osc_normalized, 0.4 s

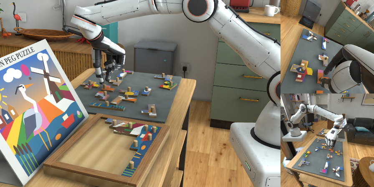R 630 -397 822, 1 0 -100, -60 -80 -1, 4, tips 21 48 177, 23 84 179, 9 62 105, -14 57 94, -30 55 84. Base. Camera 555 983 1301, -5 -93 -37, -100 4 3

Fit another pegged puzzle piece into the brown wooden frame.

[0.003, 0.007, -0.007, 0.000, 0.000, 0.000, 0.94, 0.000, 0.000, 0.000, 0.000, 0.000, 0.000, 0.000, 0.000, 0.000, 0.000, 0.000, 0.000, 0.000, 0.000, 0.000, 0.000, 0.000, 0.000]
